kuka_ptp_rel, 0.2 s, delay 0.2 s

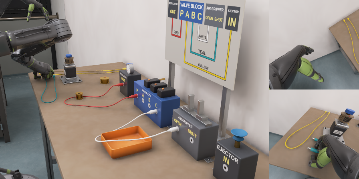R joints 98 -1 -116 125 -139 86 -19, 345 91 0, 12 40 -91, 96 -27 1, 17, tips 17 24 107, 17 68 108, 6 44 74, -10 40 66, -21 39 59. L joints 82 69 -34 107 79 -106 30, 430 376 286, 0 0 -100, -100 0 0, 96, tips 15 12 123, 21 -106 124, 4 -106 125, -13 -107 122, -28 -104 102. Torso joints 380. Base. Camera -90 -1432 508, 53 77 -36, 82 -57 0

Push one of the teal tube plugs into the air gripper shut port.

R: PTP_REL {A1 -0.15, A2 -0.05, A3 -0.16, A4 -0.16, A5 -0.15, A6 -0.10, A7 0.01}
R: GRIP(14.2)
R: SET_thumb({thumb_x -0.1, thumb_y 1.7, thumb_z 0.1})
R: SET_index({index_x 0.4, index_y -1.3, index_z -0.4})
L: PTP_REL {A1 -0.02, A2 -0.06, A3 -0.05, A4 -0.13, A5 -0.07, A6 0.04, A7 -0.08}
